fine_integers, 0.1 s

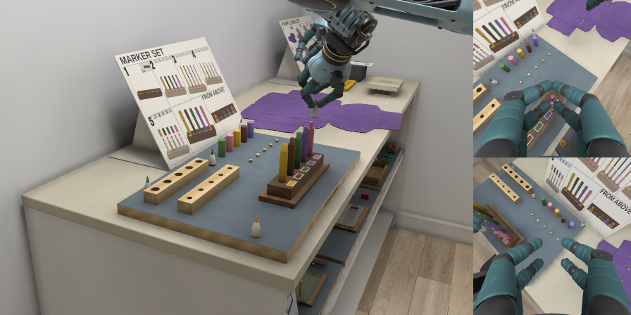R 518 -253 248, 38 39 -84, 71 -71 0, 27, tips 19 -22 131, 19 22 131, -19 22 131, -19 -22 131. L 441 -79 203, 40 -48 -78, -77 -64 0, 0, tips 19 7 130, 19 -7 131, -19 -10 131, -19 10 131. Base. Camera 151 905 456, 41 -84 -37, -89 -45 3
51819,-25324,24766,-26050,-10792,-7659,2719,1858,-2157,13091,1857,2183,13125,-1857,2182,13125,-1857,-2207,13127,44097,-7913,20332,24727,-11521,8668,0,1855,651,13032,1857,-669,13068,-1857,-998,13111,-1857,970,13115,0,0,0

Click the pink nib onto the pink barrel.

51814,-25321,24763,-26060,-10806,-7653,2715,1858,-2163,13088,1857,2162,13140,-1857,2162,13141,-1857,-2244,13136,44068,-7985,19839,24683,-11516,8702,0,1855,497,13007,1857,-336,12944,-1857,-389,12893,-1857,429,12899,1,17,2
